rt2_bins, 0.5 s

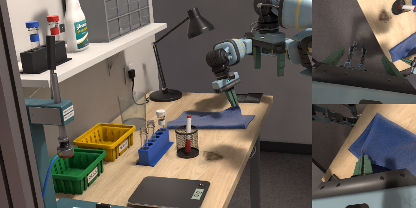R 328 -406 72, -24 22 -95, 97 14 -21, 4. L 431 -30 315, 0 0 -100, 0 -100 0, 110. Camera 1311 1152 702, -35 -88 -32, -91 40 -8

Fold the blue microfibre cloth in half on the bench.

0 93 137 114 128 135 102 240 128 128 128 128 128 128 0
